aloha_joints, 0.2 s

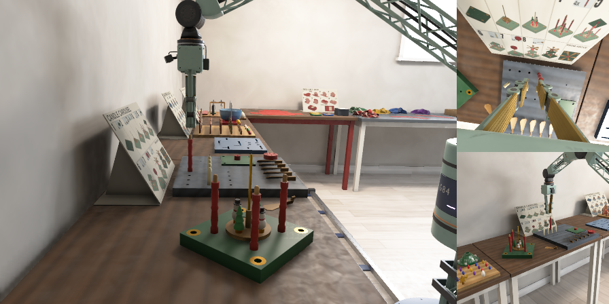R joints 8 52 64 1 65 -10, 1002 -127 223, 0 2 -100, 3 -100 -2, 29. Torso joints 149. Camera 917 1035 381, -4 -97 -22, -100 3 3
[0.136, 0.904, 1.111, 0.019, 1.133, -0.169, 0.16, 0.149]

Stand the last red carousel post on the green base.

[0.154, 0.927, 1.105, -0.001, 1.107, -0.179, 0.16, 0.149]
